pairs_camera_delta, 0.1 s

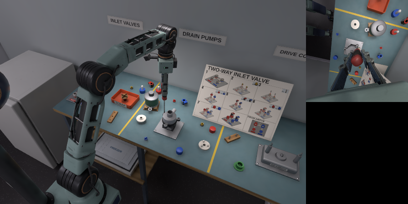R 55 -63 996, 1 74 67, -3 -67 74, 33. Base. Camera 868, -2 -74 -68

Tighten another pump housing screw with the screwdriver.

position x=+0 y=+0 z=-1 rotation rx=+0.0 ry=-1.3 rz=-1.2 grip=-33 | base forward=+0 left=+0 turn_left=+0.0
